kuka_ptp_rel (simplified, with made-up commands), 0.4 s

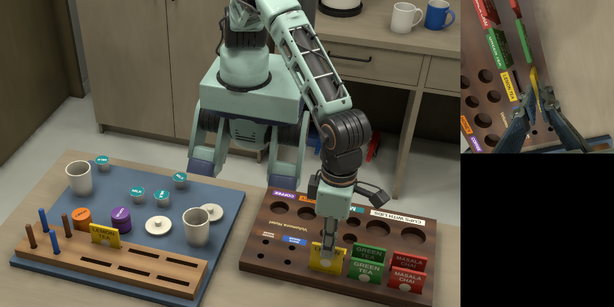R joints -19 47 22 75 -18 61 -47, 538 317 100, 0 1 -100, 100 0 0, 6. Torso joints 338. Base. Camera 1372 365 965, -76 -23 -61, -29 96 0

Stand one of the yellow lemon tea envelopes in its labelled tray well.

PTP_REL {A1 -0.09, A2 0.70, A3 -0.22, A4 0.51, A5 -0.25, A6 -1.19, A7 0.19}
GRIP(6.6)
